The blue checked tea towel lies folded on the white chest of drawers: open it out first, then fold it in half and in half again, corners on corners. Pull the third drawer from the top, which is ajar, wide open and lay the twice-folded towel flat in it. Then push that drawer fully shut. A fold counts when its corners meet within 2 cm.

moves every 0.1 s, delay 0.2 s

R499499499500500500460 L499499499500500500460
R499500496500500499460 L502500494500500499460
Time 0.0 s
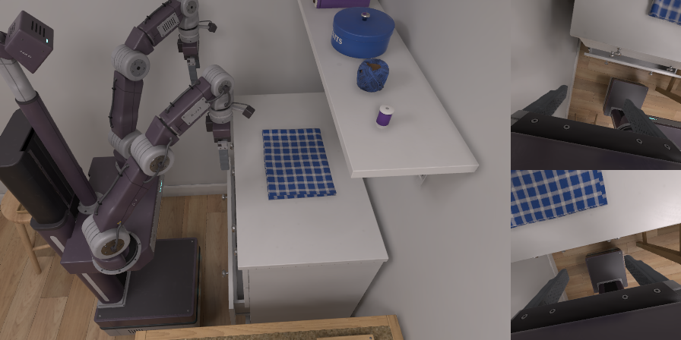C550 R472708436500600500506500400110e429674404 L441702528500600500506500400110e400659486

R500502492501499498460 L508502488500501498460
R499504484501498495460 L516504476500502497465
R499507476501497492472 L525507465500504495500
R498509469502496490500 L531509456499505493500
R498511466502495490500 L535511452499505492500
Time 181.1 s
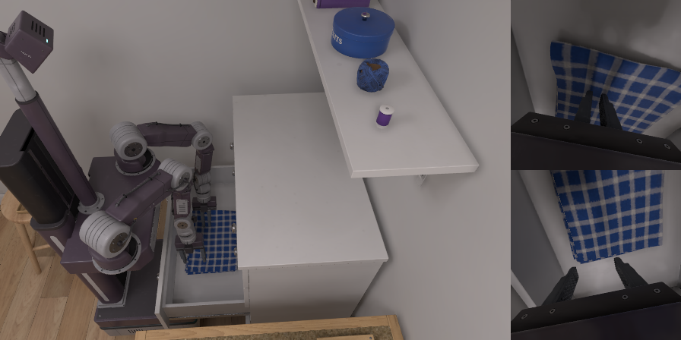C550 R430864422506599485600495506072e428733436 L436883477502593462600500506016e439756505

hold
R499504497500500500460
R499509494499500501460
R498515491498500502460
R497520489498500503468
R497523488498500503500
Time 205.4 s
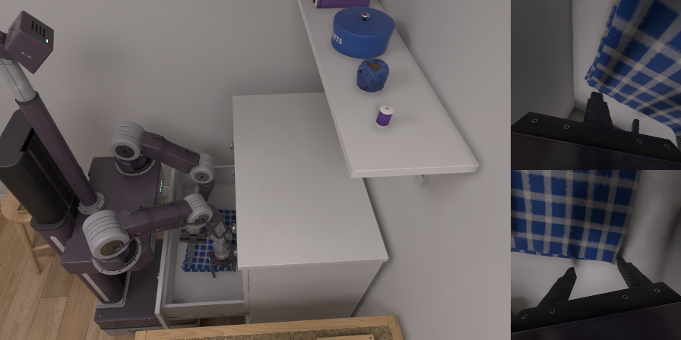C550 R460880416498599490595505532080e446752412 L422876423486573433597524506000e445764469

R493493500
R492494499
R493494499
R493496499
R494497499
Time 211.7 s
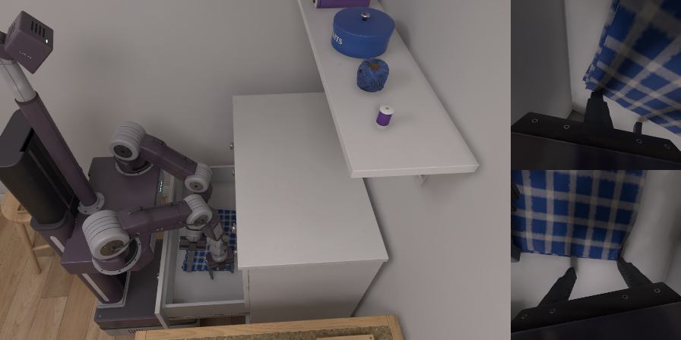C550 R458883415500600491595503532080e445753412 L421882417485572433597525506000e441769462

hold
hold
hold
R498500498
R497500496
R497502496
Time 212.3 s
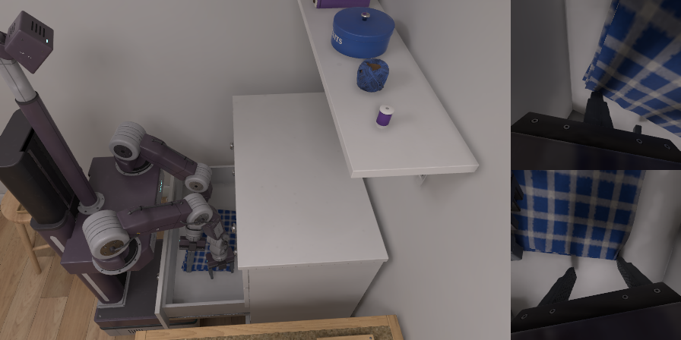C550 R458881414499600491595504532080e446752412 L421882417485573433597525506000e441769462

R499504498
R499506500
R499506500
hold
hold
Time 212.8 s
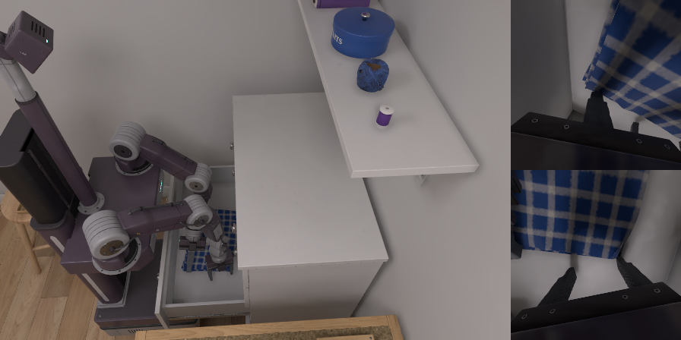C550 R457883413499600491595504532080e446753412 L421882417485573433597525506000e441769462

hold
hold
L498501500501500501500
L496501500501500502500
L496501501500501503500
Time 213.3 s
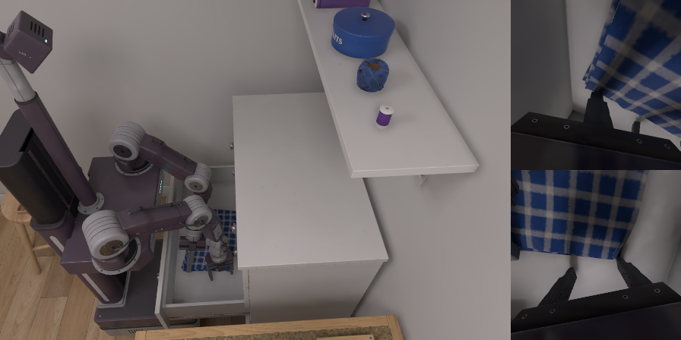C550 R458883413500600491595503532080e446753412 L421882417485573433597525506000e441769462

L496501501
L496501501500500502500
L495501501501500502500
L496501500501500502500
hold
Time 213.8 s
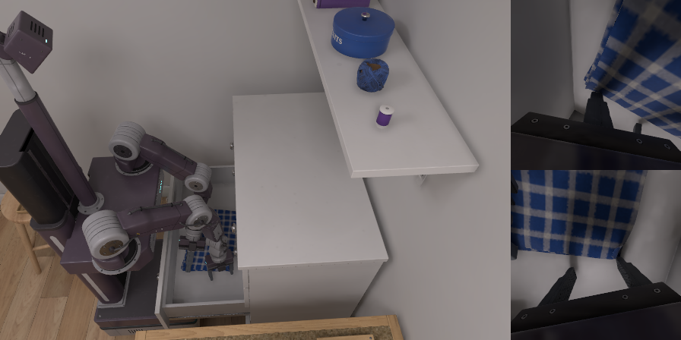C550 R458883414500600491595503532080e446753412 L420882418483572433596528506000e441770462

hold
R499502498 L498500500
R499501498 L498499500
R500498497 L500495501501500499500
R500494496 L503491502502501498500
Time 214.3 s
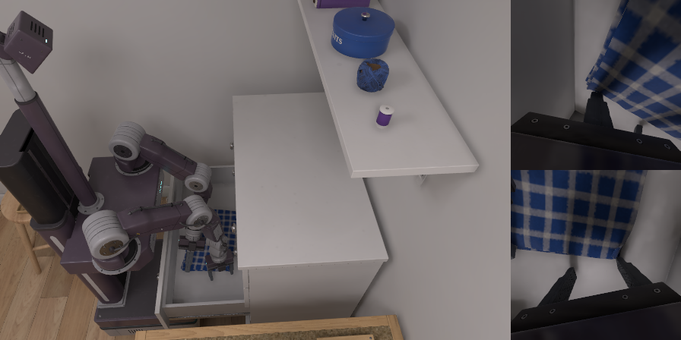C550 R458883413500600491595503532080e446753412 L419882418482572433595530506000e441770462

R501491495 L506488503503501496500
R502490495 L508486504504501495500
R502490494 L510485504504501494500
R501490494 L510486504504501495500
R500493496 L508490503503501496500
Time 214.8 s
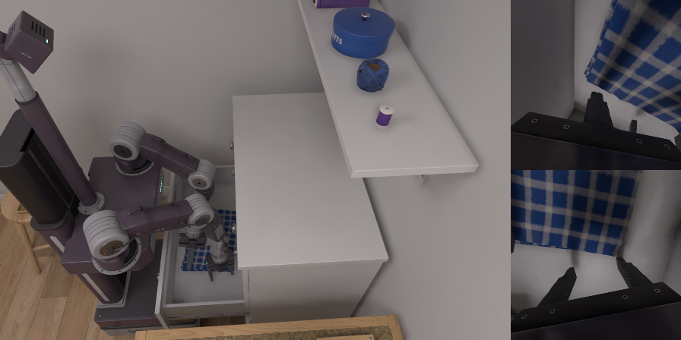C550 R459880411499600491595504532080e447750411 L422876419486576437597523506000e445763461

R501495498 L505493502502501497500
hold
hold
hold
R496496502
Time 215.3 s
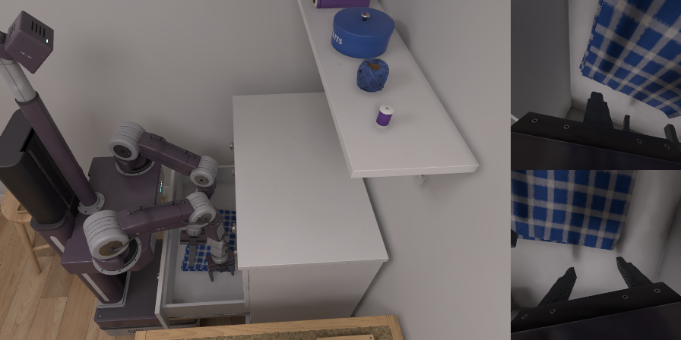C550 R459877410499600491595504532080e449747410 L425872421489579440598518506000e448756459

R493492506
R491494510
R490498512
R493504511
R497508507
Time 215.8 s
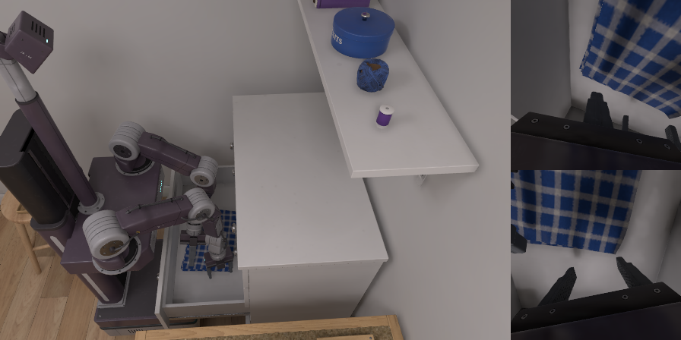C550 R457875413499600491595504532080e448745413 L425872421489579440598518506000e448757459

R500510503
R503510501
R503509500
R503507500
R503505500
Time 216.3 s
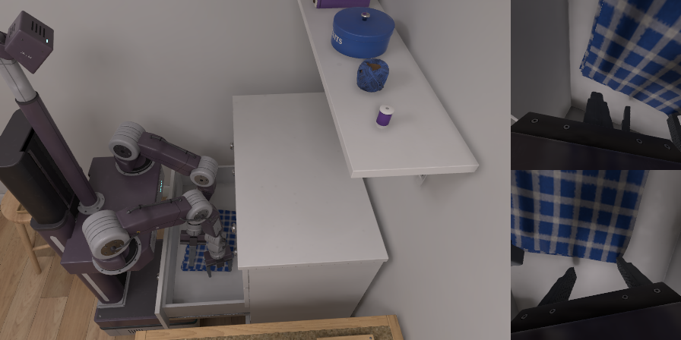C550 R456880416499600490595504532080e445749414 L425872421489579440598518506000e448757459

R502503500
R501502500
R501500500
R501496500
R501492500
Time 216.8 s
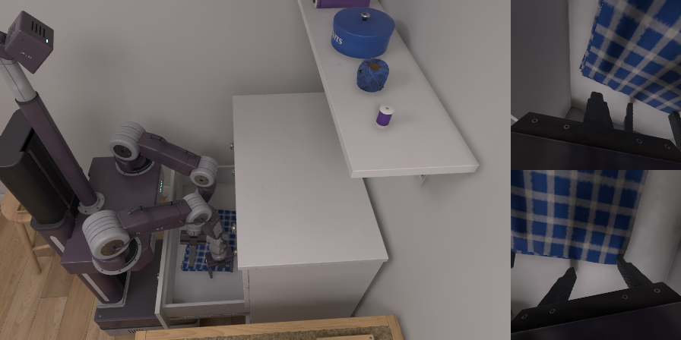C550 R458882416499600491595504532080e445753413 L425872421489579440598518506000e448757459

R501487496
R501482491
R501480486
R499482483
R498489489
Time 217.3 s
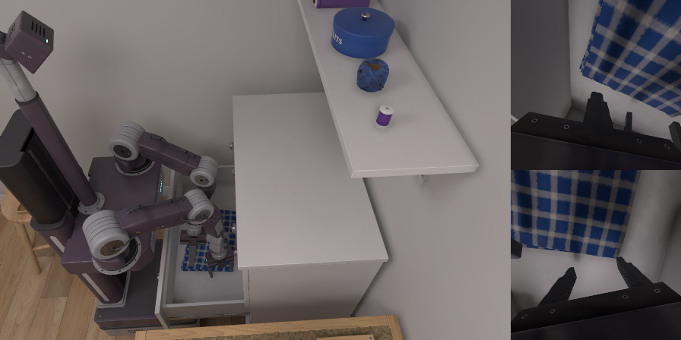C550 R458876413499600491595504532080e447747413 L425872421489579440598518506000e448757459

hold
R499499499
hold
hold
R497494498499501500500 L499494505
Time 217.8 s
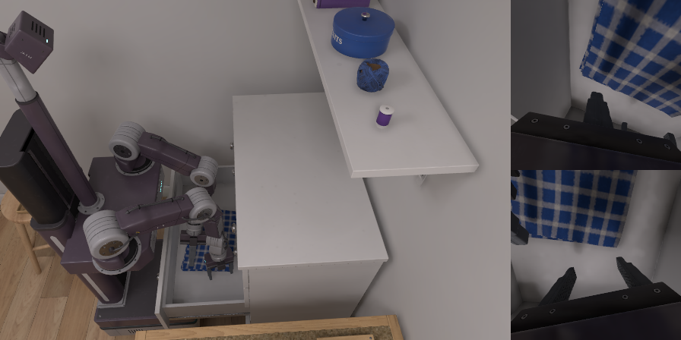C550 R458873410499600491595504532080e450742411 L425872421489579440598518506000e448757459

R495487495498502499500 L498487510501500500500
R492477491496503498500 L497478518
R488469488494504498500 L496470525501500500500
R486463484493505498500 L495464531
R486460480493506498500 L493461533
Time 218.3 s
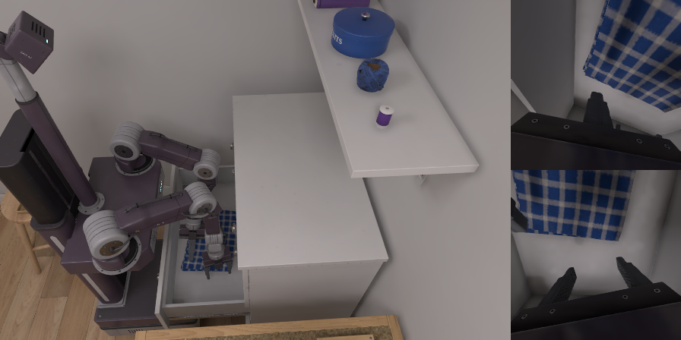C550 R455864407500599485596504528080e450733413 L424864428490580441598517506000e452749468

R489459476493507498500 L492461535
R492459473492508499500 L491462535
R495459470492508499500 L490464536500501502500
R496459468492508499500 L488465536499501502500
R497462467492507499500 L484469535499500502500
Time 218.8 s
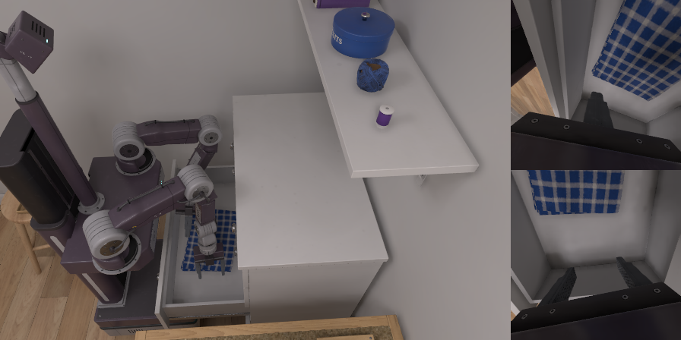C550 R451842395501596473599503515080e449713412 L421844447489580441598518506000e450730496

R497466466491506499500 L477475534499500502500
R499471466491504498500 L469483532498500501500
R500476469492502497500 L462490530498500501500
R500482475493500498500 L457496525498500501500
R500488483495500499500 L455502519498500500500
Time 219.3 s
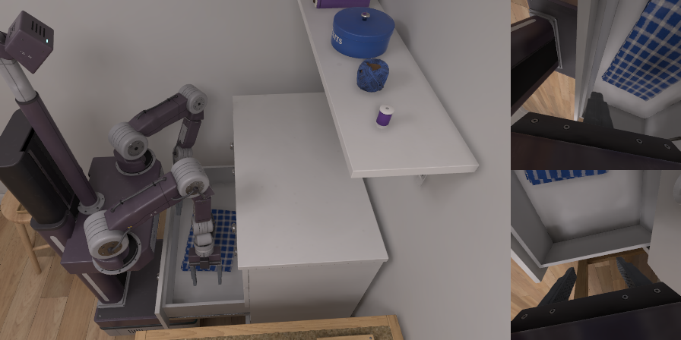C550 R451826380501592462600502506080e449701406 L410832463489578438598519507000e435720519

R500494491 L457510512498500498500
R500498496 L463518507499501496500
L475526503500501494500
L487530501501501493500
L494526500501501494500
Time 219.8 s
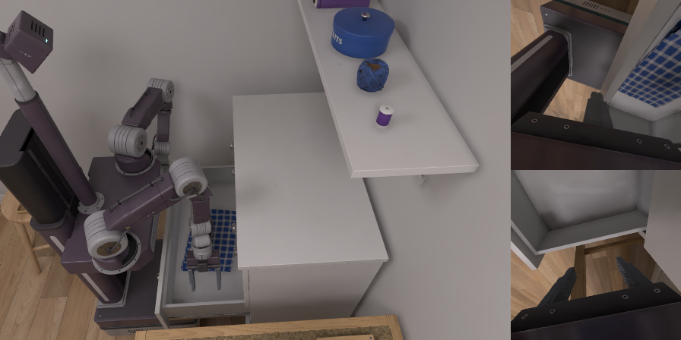C550 R451822374502590457600501506080e449697403 L389837471494576435599513507000e401725539

L497518500501501496500
L499509500
hold
hold
hold
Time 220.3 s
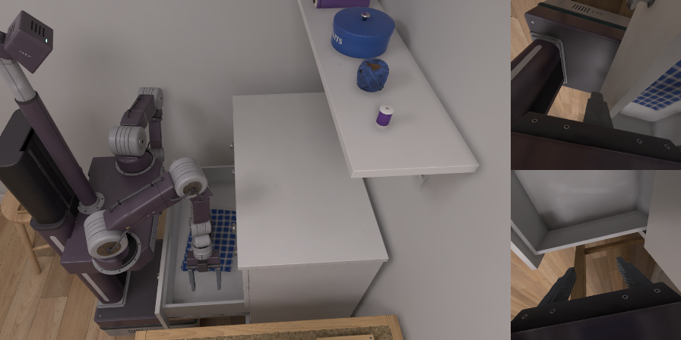C550 R451822374502590456600501506080e449697403 L387847471500576435600505506000e388737540

L504499500500500499500
L509499500501500498500
L517500501501500496500
L525500501502500494500
L535500502503499491500
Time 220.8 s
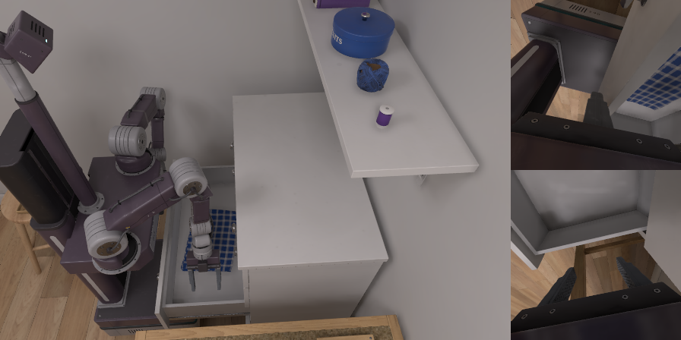C550 R451822374502590456600501506080e449697403 L389847471501577436600504506000e391736540

L543499502504499487500
L549499503505499485500
R500500499500500500500 L552499504505499483500
L554499504505498482500
L555499504505498481500
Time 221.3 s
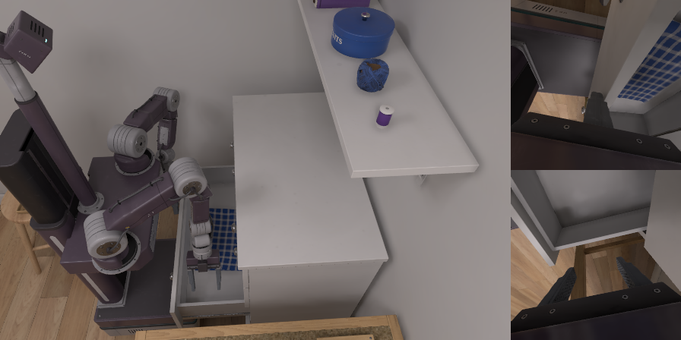C550 R451822374502590456600500506080e448697403 L411848472518579442598482505000e408735536

L554498504505498481500
L554498504505497481500
L554498504505497481500
R500500499 L553498505505497481500
L551497505505497481500
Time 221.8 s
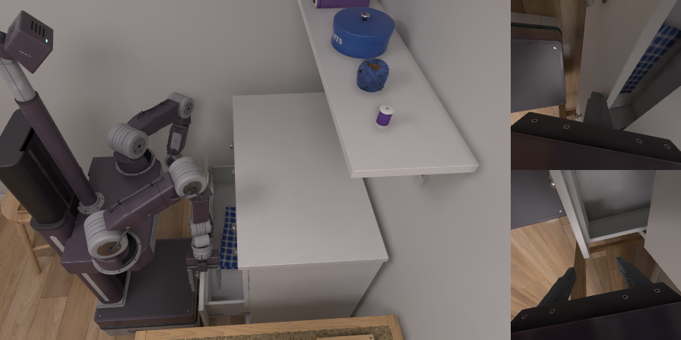C550 R451822374502590456600500506080e448697403 L435848474541576449589455506000e420738531

L549497504505497481500
L545497504504497482500
L540496504503497484500
L535496504503497486500
L532496503502498488500
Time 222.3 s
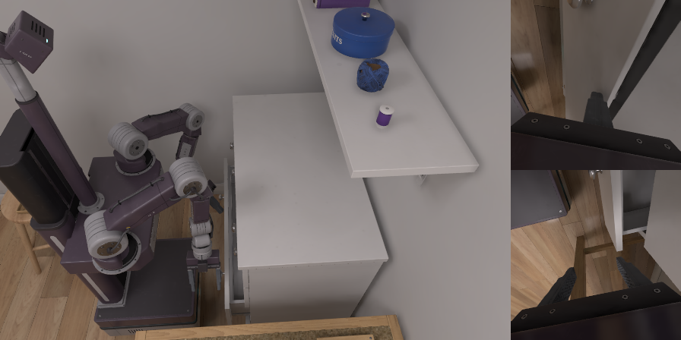C550 R451822374502590456600500506080e448697403 L461849475566563458570429504000e431746520

L528496503502498490500
L524496503501499493500
L520496503501499494500
L518496503
L513496502500498496500
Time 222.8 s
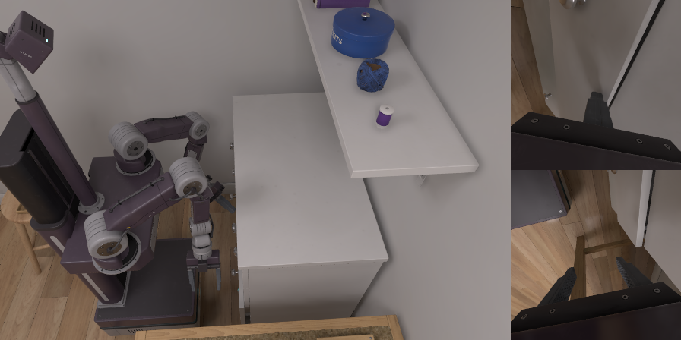C550 R451822374502590456600500506080e448697403 L472849476574555461561421503000e435750514

L509497501500499497500
hold
hold
hold
L498498500500500500500
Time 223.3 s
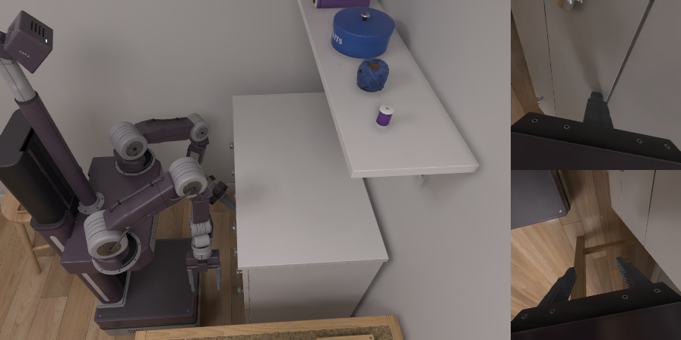C550 R451822374502590456600500506080e449697403 L476848477576553462558418503000e436751512

L493496499500500502500
L484495498499500504500
L479495499499500505500
L481495499499500504500
L486496499500500503500
L492498499500500502500
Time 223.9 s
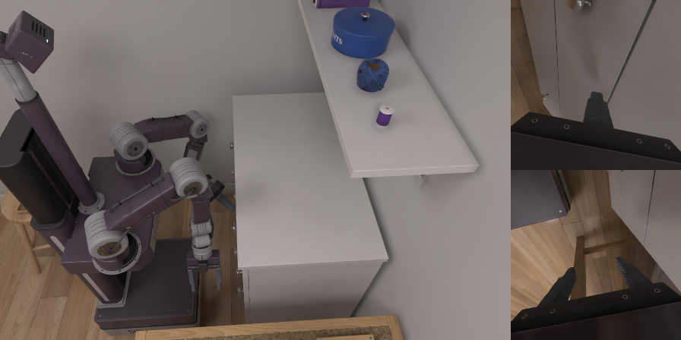C550 R451822374502590456600501506080e449697403 L471847477574556462562421504000e435748515

hold
hold
hold
L496496500500500502540
L490493501500500505540
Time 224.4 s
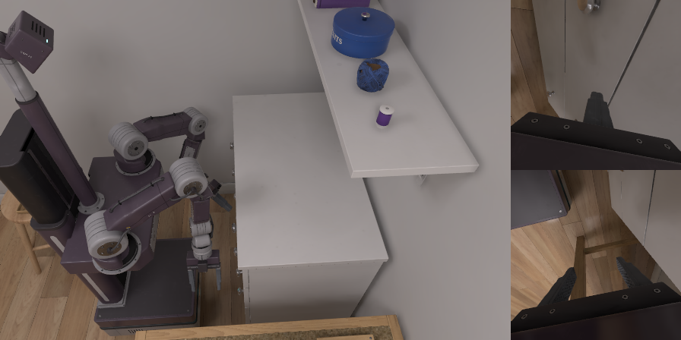C550 R451822374502590456600501506080e449697403 L467846476572558462564423504000e434747517

L482489502500500509540
L475486503499500512540
L471483503499500513536
L472483502499501513500
L478487501499501510500
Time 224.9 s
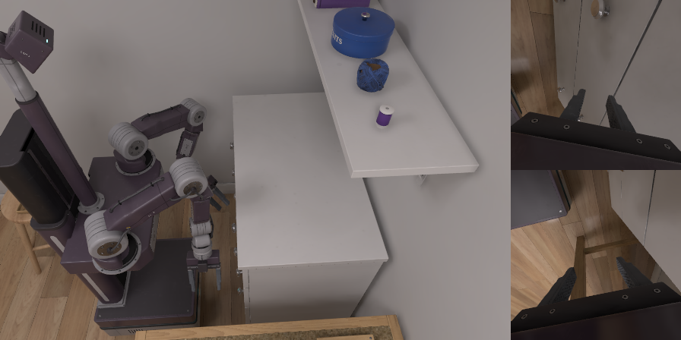C550 R451822374502590456600501506080e449697403 L459841478563568462574433505058e433738521

L485492501499500507500
L493496500
hold
hold
hold
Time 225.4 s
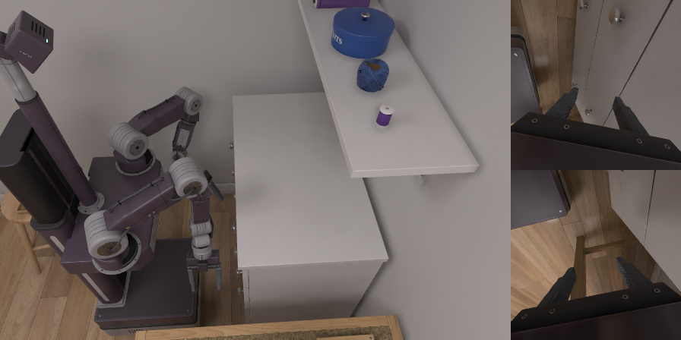C550 R451822374502590456600501506080e449697403 L451837478554575461583444506070e430727524

hold
L499499500
hold
hold
hold
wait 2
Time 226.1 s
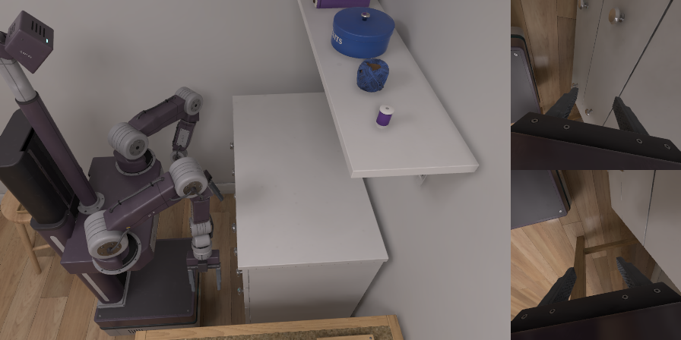C550 R451822374502590456600501506080e448697403 L451837479554575461583444505070e430727524

hold
hold
hold
hold
hold
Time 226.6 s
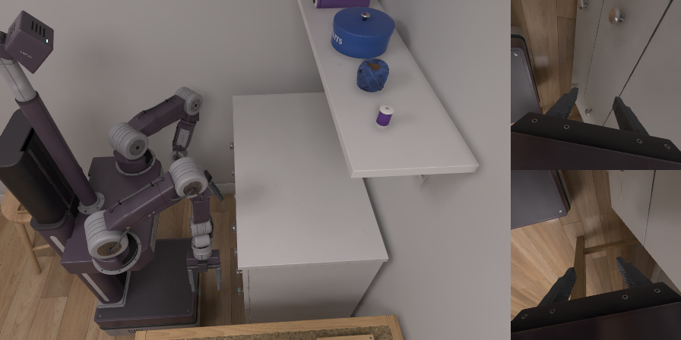C550 R451822374502590456600501506080e448697403 L451837479554575461583444505070e430727524

done
